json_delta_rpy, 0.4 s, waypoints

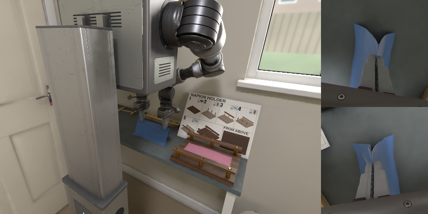R 377 -10 104, 0 0 -100, -100 4 0, 2. L 385 168 104, 0 0 -100, 100 -4 0, 2. Base. Camera -393 -424 576, 80 47 -37, 52 -86 3

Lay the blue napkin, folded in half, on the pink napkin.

{"right": {"position": {"x": 48.5, "y": -61.7, "z": 110.4}, "rotation": {"roll": 0.0, "pitch": -0.2, "yaw": 3.0}, "grip": 0.00}, "left": {"position": {"x": 38.6, "y": -61.3, "z": 110.1}, "rotation": {"roll": 0.0, "pitch": 0.1, "yaw": 3.5}, "grip": 0.00}}
